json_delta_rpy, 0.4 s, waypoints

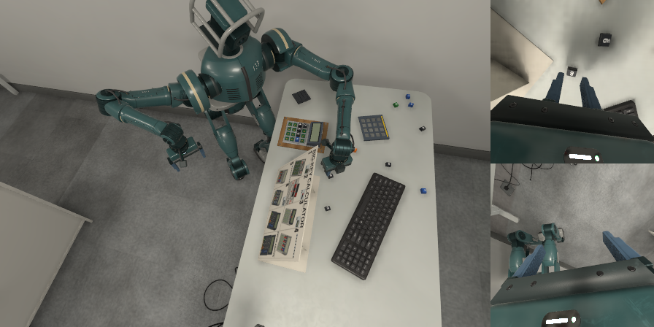R 277 -365 186, 0 0 -100, 0 -100 0, 110. L 586 148 51, 0 0 -100, 24 97 0, 32. Base. Camera 895 -316 1134, -45 13 -88, 49 87 -12

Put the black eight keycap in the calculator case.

{"right": {"position": {"x": -0.1, "y": 0.0, "z": 0.0}}, "left": {"position": {"x": -0.2, "y": -0.9, "z": -27.3}, "rotation": {"roll": 0.0, "pitch": -0.2, "yaw": -0.1}}}
